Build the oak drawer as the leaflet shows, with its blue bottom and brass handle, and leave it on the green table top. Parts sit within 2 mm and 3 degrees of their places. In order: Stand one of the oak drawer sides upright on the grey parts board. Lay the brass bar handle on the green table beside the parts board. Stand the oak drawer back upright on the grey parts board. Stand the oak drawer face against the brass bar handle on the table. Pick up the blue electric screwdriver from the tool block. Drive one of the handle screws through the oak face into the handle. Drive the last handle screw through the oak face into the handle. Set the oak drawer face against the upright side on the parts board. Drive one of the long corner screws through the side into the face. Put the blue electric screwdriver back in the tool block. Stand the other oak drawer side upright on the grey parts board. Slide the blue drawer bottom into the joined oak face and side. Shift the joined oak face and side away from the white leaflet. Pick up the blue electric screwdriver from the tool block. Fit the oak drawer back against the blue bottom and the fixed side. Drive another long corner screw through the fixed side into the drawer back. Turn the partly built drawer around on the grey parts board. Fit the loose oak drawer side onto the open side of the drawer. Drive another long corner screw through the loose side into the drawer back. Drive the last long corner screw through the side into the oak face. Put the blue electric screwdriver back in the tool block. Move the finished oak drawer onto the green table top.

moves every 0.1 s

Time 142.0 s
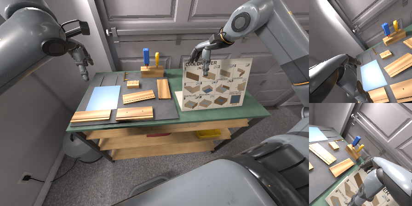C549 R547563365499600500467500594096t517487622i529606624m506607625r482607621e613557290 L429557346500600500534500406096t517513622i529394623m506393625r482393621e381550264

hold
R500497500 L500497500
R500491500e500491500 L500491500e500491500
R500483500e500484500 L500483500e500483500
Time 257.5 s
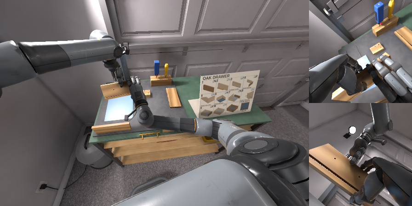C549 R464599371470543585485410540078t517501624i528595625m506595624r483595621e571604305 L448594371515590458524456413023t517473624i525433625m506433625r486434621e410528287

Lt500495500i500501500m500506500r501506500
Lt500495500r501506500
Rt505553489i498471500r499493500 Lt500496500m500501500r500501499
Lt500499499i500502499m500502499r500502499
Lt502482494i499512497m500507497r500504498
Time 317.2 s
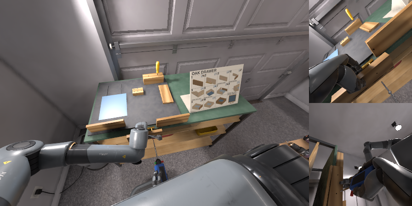C549 R504659274481493598421442481037t517520623i526571625m506576624r486568622e589614262 L481653322501600498515498401011t517466623i525438624m506439624r486440621e399586272

Lr499505499
Lr499505498
L500499500r499506498
L500498502
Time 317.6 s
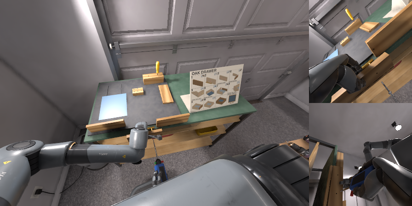C549 R504659274481493598421442481037t517520623i526571625m506576624r486568622e589614262 L481653323501600498515498401011t517466623i525438624m506439624r486440621e399586272

L499498504r499505498
L499498505
L498499506
L499499506
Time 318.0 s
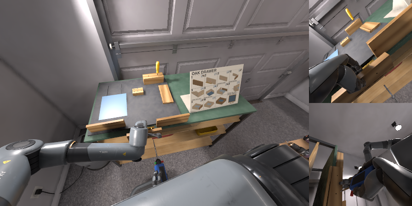C549 R504659274481493598421442481037t517520623i526571625m506576624r486568622e589614262 L480653325501600498515498401011t517466623i525438624m506439624r486440621e399585273

L499499506r499505498
L499498505r499505499
L499499505r499505499
L499499505r499505498
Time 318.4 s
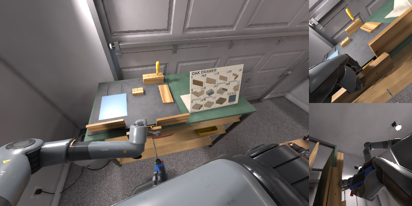C549 R504659274481493598421442481037t517520623i526571625m506576624r486568622e589614262 L480653327501600498515498401011t517466623i525438624m506439624r486440621e400585273

L499499506r499506498
L499499506
L500499499r499505498
hold
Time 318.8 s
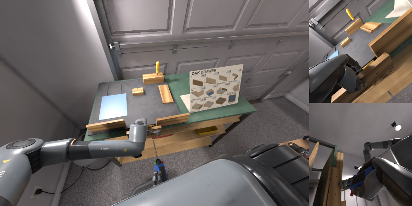C549 R504659274481493598421442481037t517520623i526571625m506576624r486568622e589614263 L480653328502600498514498401011t517467623i525439624m506439624r486440621e400585274

hold
Lr499505499
Lr499505499
Lr499505498
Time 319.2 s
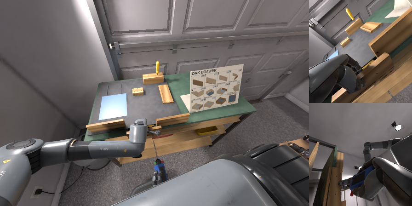C549 R504659274481493598421442481037t517520623i526571625m506576624r486568622e589614262 L480653328501600498515498401011t517467623i525439624m506439624r486440621e400585273

L500499500r499506498
hold
Lr499505498
hold
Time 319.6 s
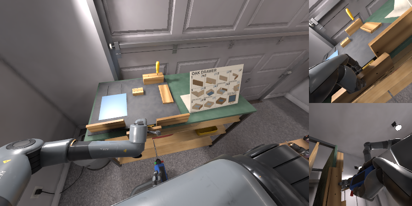C549 R504659274481493598421442481037t517520623i526571625m506576624r486568622e589614262 L480653328501600498514498401011t517467623i525439624m506439624r486440621e400585273

hold
R499500502
R499500505
R498500509
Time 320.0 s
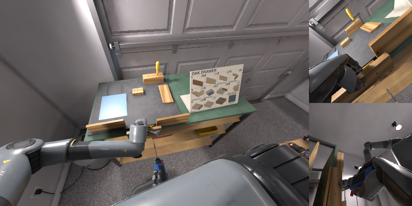C549 R504659275481493598421442481037t517520623i526571625m506576624r486568622e589614263 L480653328501600498514498401011t517467623i525439624m506439624r486440621e400585273

R497501512 Lr499505498
R497502513 Lr499505498
R497502513 Lr499505498
R497501510 Lr499505499
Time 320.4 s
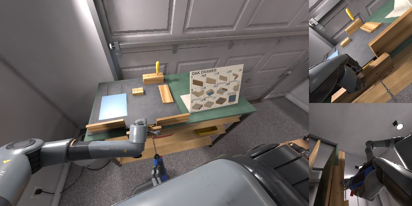C549 R502660281481493598421442481037t517520623i526571625m506576624r486568622e588614265 L480653328501600498514498401011t517467623i525439624m506439624r486440621e400585273

R498500506 Lr499505499
Lr499505498
R500499501 Lr499506498
hold
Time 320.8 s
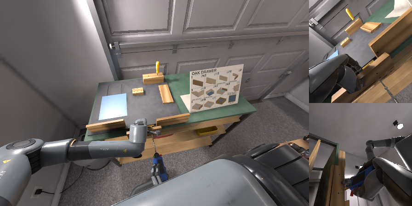C549 R502660282481493598421442481037t517520623i526571625m506576624r486568622e588614266 L480653328501600498514498401011t517467623i525439624m506439624r486440621e400585273

Lr499505498
Rt507543483r499500500 Lr499505498
hold
Lr499505498
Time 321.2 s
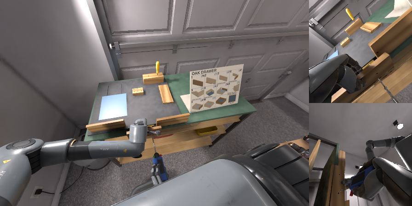C549 R502660282481493598421442481037t518520623i526571625m506575624r486568622e588614266 L480653328501600498514498401011t517467623i525439624m506439624r486440621e400585273

Rt505543483m499481493r500498499 Lr499505498
Lr499505498
R500500500m499480492r500499500 Lr499505499
R501500504 Lt507458476r499505499
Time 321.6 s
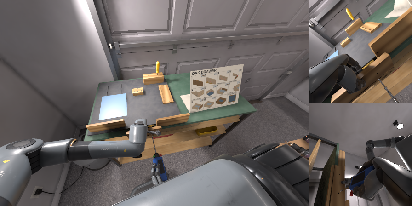C549 R502660282481493598421442481037t518520623i526571625m506575624r486567621e588614266 L480653328501600498514498401011t517467623i525439624m506439624r486440621e400585273

R502500508 Lr499505498
R502500506 Lr499506498
R501500502
Lr499505498
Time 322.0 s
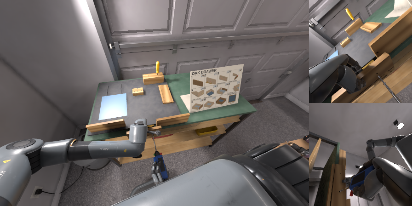C549 R503660284481493598421442481037t518520623i526571625m506575624r486567621e588613267 L480653328501600498514498401011t517467623i525439624m506439624r486440621e400585273

Lr499505498
Lr499505498
R500499502 Lr499505498
R499500504 Lr499505498
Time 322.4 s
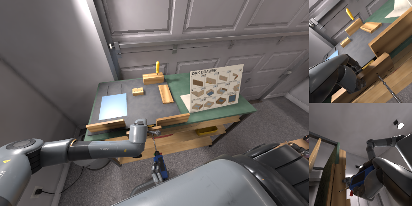C549 R503660285481493598421442481037t518520623i526571625m506575624r486567621e589613267 L480653328501600498514498401011t517467623i525439624m506439624r486440621e400585273

R499500506 Lr499505498
R499499505 Lr499505498
R499499505 Lr499505498
R499500505 Lr499505499
